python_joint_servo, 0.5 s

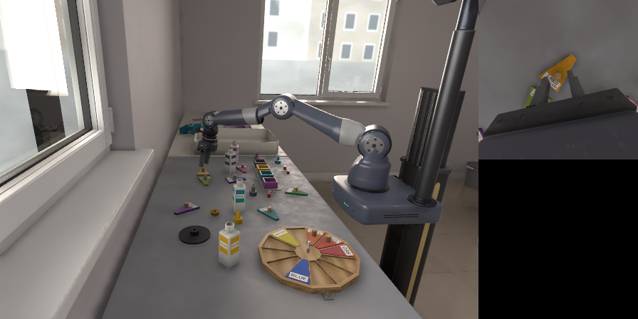R joints 29 79 21 0 68 1, 694 -353 54, 18 -11 -98, -49 -87 0, 37. Torso joints 501. Base. Camera 678 1009 531, -11 -94 -32, -99 10 3
arm.servo_j([0.507, 1.371, 0.366, -0.004, 1.188, 0.010])
arm.gripper.move(0.037)
torso.move(0.501)
base.move(0.000, 0.000, 0.000)

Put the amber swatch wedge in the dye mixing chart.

arm.servo_j([0.504, 1.424, 0.354, -0.005, 1.148, 0.013])
